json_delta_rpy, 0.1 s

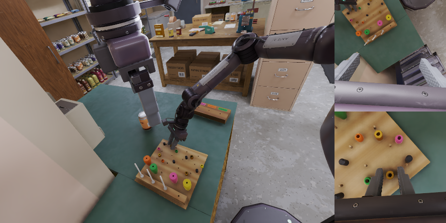R 613 -147 26, 34 36 -87, 73 -68 0, 26. L 504 86 513, 0 0 -100, -71 71 0, 110. Base. Camera 348 277 677, 38 -66 -64, -91 -37 -17

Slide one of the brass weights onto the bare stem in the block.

{"right": {"position": {"x": -0.2, "y": 0.4, "z": -0.2}, "grip": 0.00}}
